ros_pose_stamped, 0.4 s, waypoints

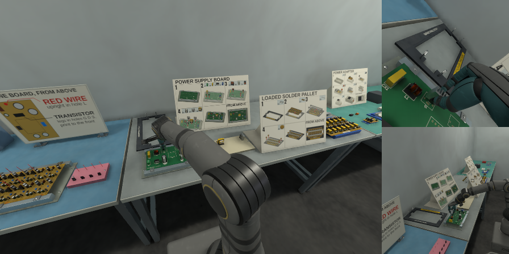R 516 148 66, 0 0 -100, 100 0 0, 2, tips 13 29 105, 13 50 105, 5 37 55. Base. Camera 24 136 528, 78 -21 -59, -26 -97 0
pose: {position: {x: 0.5160, y: 0.1475, z: 0.0657}, orientation: {x: -0.706, y: -0.708, z: 0.000, w: 0.000}}
gripper: {position: 0.0021}
thumb: {thumb_x: 0.0129, thumb_y: 0.0289, thumb_z: 0.1046}
index: {index_x: 0.0131, index_y: 0.0502, index_z: 0.1055}
middle: {middle_x: 0.0053, middle_y: 0.0369, middle_z: 0.0547}
base: {forward: 0.0000, left: 0.0000, turn_left: 0.000}

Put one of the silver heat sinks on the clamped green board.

pose: {position: {x: 0.5158, y: 0.1465, z: 0.0620}, orientation: {x: -0.706, y: -0.708, z: 0.000, w: 0.000}}
gripper: {position: 0.0000}
thumb: {thumb_x: 0.0137, thumb_y: 0.0369, thumb_z: 0.1020}
index: {index_x: 0.0141, index_y: 0.0434, index_z: 0.1032}
middle: {middle_x: 0.0052, middle_y: 0.0369, middle_z: 0.0545}
base: {forward: 0.0001, left: 0.0000, turn_left: 0.000}
